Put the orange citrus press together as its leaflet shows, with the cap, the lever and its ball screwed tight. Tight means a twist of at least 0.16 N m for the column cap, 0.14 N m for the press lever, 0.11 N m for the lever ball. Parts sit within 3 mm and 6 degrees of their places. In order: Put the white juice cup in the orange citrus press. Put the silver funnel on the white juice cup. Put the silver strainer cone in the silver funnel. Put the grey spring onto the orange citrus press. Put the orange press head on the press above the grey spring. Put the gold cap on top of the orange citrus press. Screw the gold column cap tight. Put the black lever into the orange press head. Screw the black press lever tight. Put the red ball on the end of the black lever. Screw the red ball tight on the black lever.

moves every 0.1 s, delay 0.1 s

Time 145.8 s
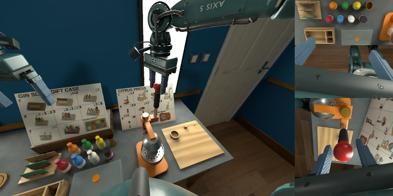C537 R514551333500600500424500565048e578489293 L420545305500600500600500505110e375520253

R500500500500445500500e506512509
R500500500500445499500
R500500500500445499500
R500500500500445500500
R500500500500445500500e504511507
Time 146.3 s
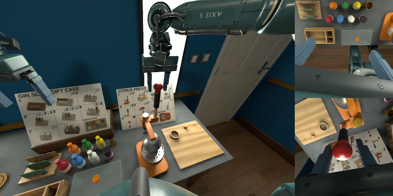C537 R514551332500600500410500457048e581496298 L420545305500600500600500505110e375520253

R500500500500445500500
R500500500500445500500
R500501500500445500500
R500501500500445499500e501510505
R500500500500445499500
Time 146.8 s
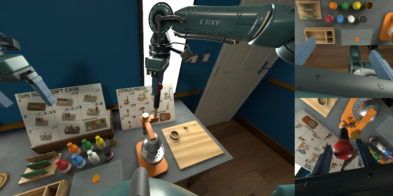C537 R514551332500600500481500402048e583503301 L420545305500600500600500505110e374520252

R500499500500445500500
R500500500500444500500
R500501500500445499500e500508504
R500500500500445499500
R499499500500445500500
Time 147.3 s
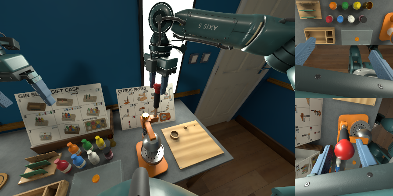C537 R514551332500600500576500435048e583508304 L420545305500600500600500505110e374520253

R500500500499445500500
R501501500500445499500e499509504
R500501500500457499500
R499500500500479500500
hold
